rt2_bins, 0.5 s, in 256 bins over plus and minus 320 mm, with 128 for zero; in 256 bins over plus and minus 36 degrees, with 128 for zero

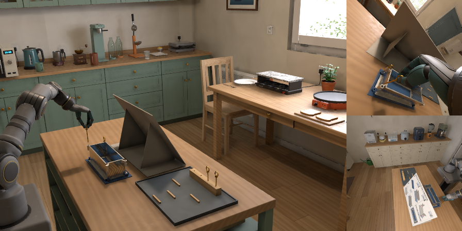R 451 432 172, 9 -6 -99, 96 -25 10, 1, tips 13 31 105, 18 43 105, 3 46 105. Base. Camera 66 -1125 716, 45 84 -31, 87 -48 -4

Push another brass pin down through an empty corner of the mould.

0 128 128 126 120 130 128 255 128 128 128 128 128 128 128 128 128 128 128 128
